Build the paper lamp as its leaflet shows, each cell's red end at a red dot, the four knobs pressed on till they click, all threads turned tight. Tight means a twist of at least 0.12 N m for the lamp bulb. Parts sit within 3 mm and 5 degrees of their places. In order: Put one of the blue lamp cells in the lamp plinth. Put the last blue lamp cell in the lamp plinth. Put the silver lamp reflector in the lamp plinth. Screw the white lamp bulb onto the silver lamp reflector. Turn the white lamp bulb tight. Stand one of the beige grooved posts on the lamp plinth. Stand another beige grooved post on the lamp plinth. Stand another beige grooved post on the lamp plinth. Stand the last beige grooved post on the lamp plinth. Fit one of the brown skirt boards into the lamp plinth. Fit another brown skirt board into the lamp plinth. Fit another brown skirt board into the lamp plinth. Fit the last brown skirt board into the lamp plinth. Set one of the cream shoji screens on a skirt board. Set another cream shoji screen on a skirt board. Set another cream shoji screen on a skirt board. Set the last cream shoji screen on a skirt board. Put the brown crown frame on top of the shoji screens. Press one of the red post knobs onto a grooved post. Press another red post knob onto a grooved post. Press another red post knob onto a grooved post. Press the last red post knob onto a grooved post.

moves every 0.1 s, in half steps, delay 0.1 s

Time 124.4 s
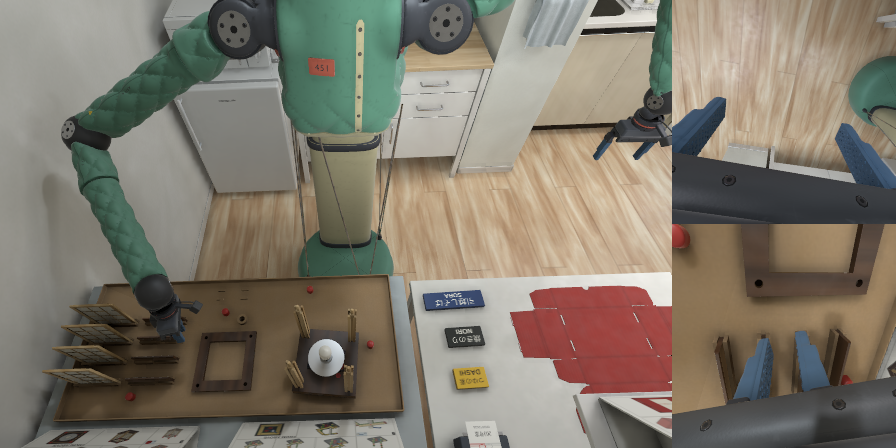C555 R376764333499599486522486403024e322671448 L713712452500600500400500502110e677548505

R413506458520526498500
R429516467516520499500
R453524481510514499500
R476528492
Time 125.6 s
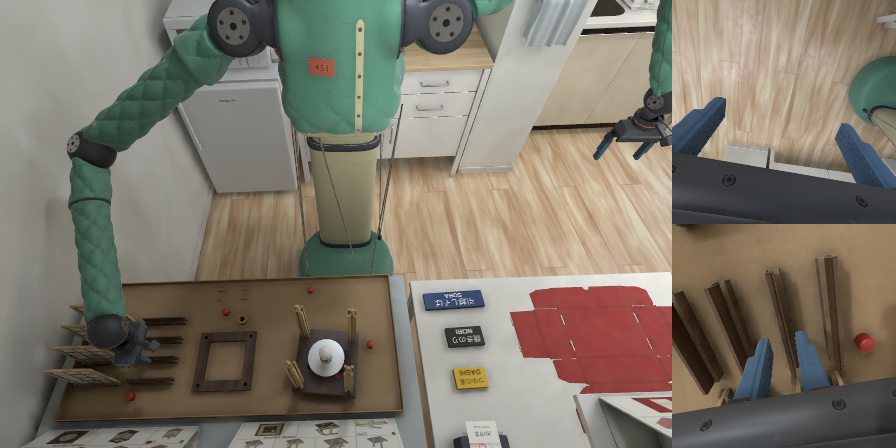C555 R358772324500600500502500400024e327677440 L713712452500600500400500502110e677548505

R501536501
R499532501
R499520501
hold
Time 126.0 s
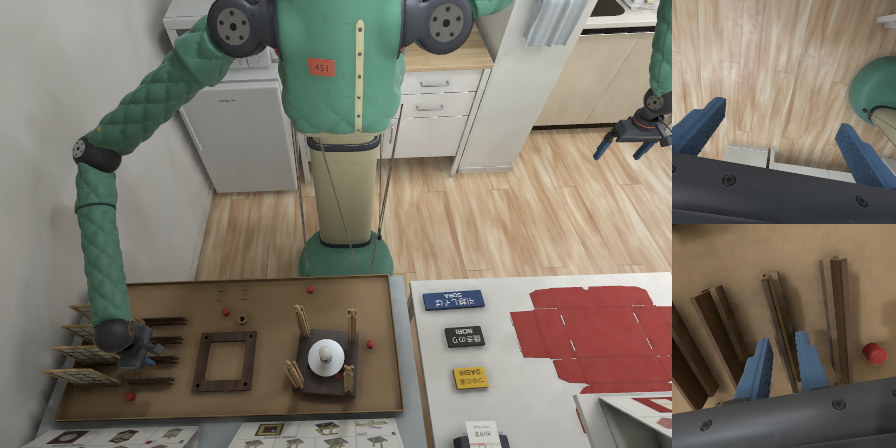C555 R358779324500600500501500400024e330680439 L713712452500600500400500502110e677548505

hold
R498496504500500500476
hold
R499498501
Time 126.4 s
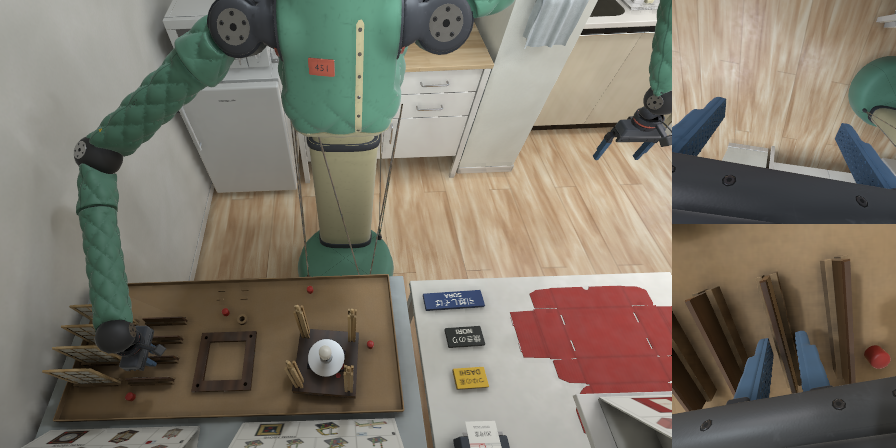C555 R358779324500600500501500400005e330680439 L713712452500600500400500502110e677548505

hold
hold
hold
R499476501
R499452501e487478498
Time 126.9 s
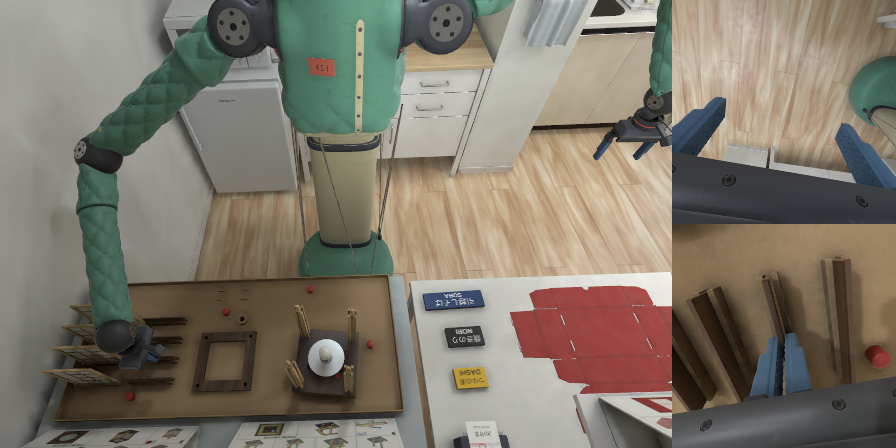C555 R358779324500600501501501400005e329680439 L713712452500600500400500502110e677548505

R501442501500498500500e485472498
R508442500500496500500
R532438503500488500500
R557436502499478499500
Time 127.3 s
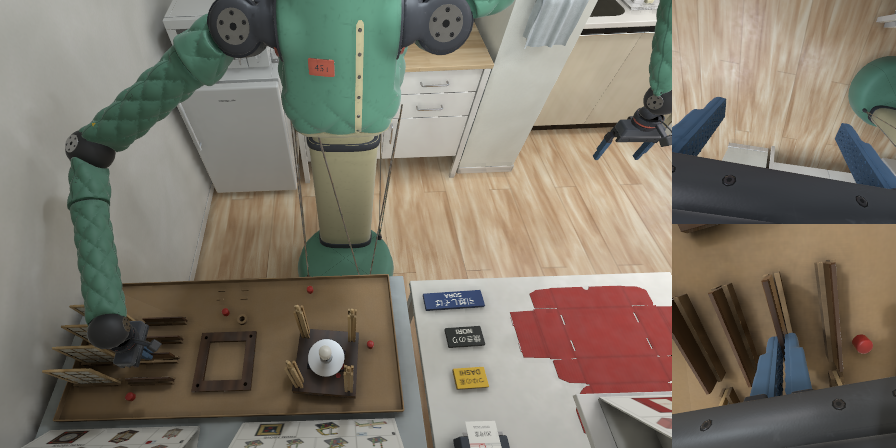C555 R360767324500600500504500400005e326674440 L713712452500600500400500502110e677548505

R581438502499468499500
R593438501499464501500
R596442501499464501500
R598444503499464499500
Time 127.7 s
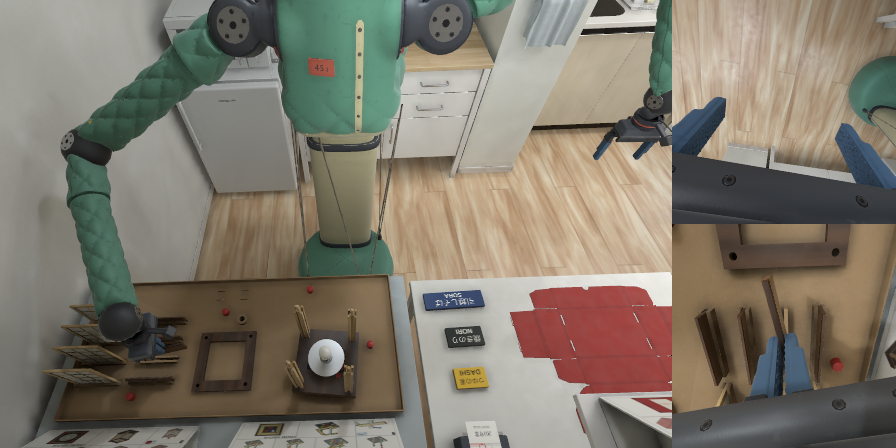C555 R378753324499600499527499404005e327673436 L713712452500600500400500502110e677548505

R598446503500462500500e520504460
R598444503500462500500e523504454
R596446501500464500500e526510454
R595448503500464500500e529512452
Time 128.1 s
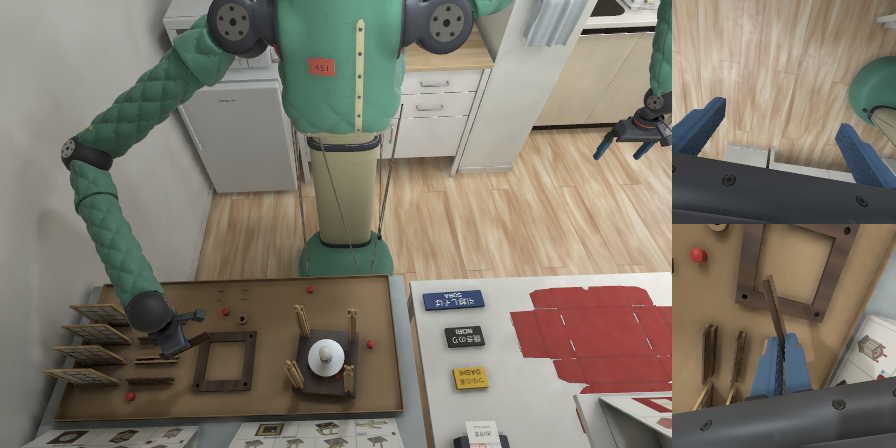C555 R403740324499600498556499417004e331674428 L713712452500600500400500502110e677548505

R596444501497462500500
R598444503497462500500
R600444503500462500500
R599442501500462500500
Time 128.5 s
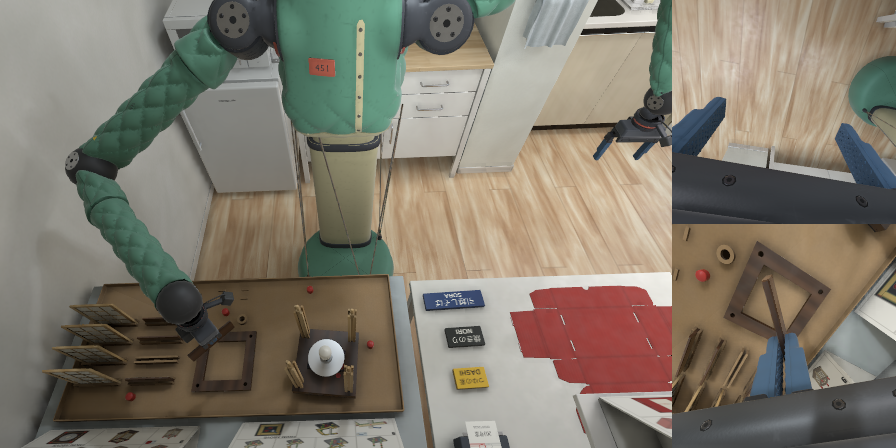C555 R424728323500600497577498437004e338676417 L713712452500600500400500502110e677548505

R595446503499464501500
R596446504499464501500e551502431
R596444504499462501500e554498429
R598444503499462501500e560498426
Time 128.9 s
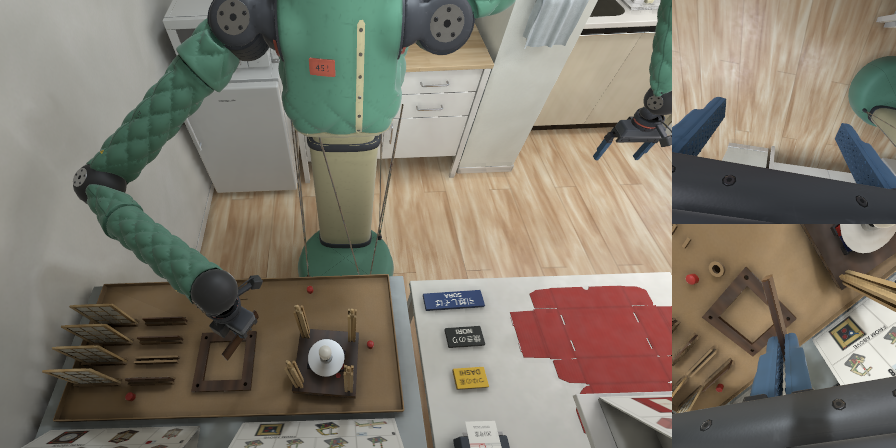C555 R443718323499600496590499457004e347676403 L713712452500600500400500502110e677548505

R596450501499464501500
R592456502499464501500
R573470503500470500500
R557488502500478500500
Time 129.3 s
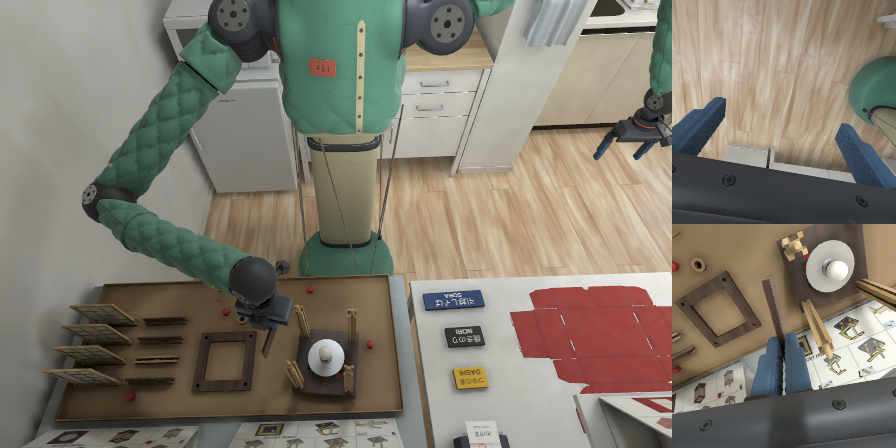C555 R466708323499600495599500486004e359676390 L714712452500600500400500502110e677548505

R528510501500488500500
R508520503
R497516503
hold
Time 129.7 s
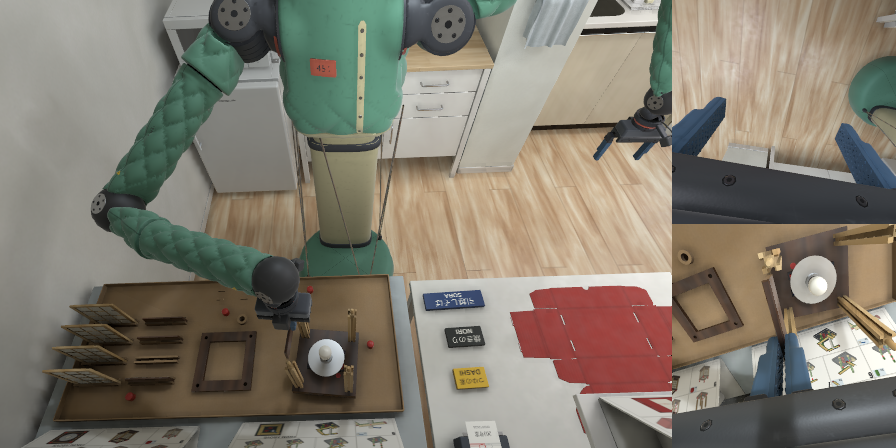C555 R470711323499600495600500491004e362678389 L713712452500600500400500502110e676547505

hold
hold
hold
hold
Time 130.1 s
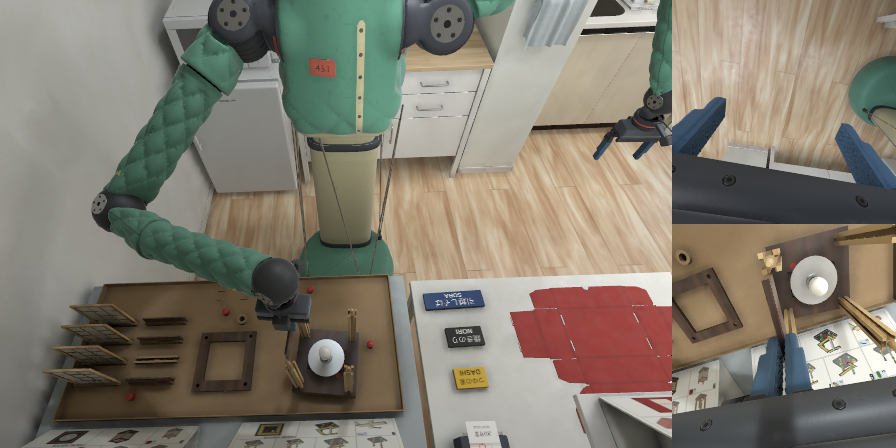C555 R470712323500600495600500491004e362678389 L713712452500600500400500502110e677548505

R497498503
R497502503
R497504503
R497506503
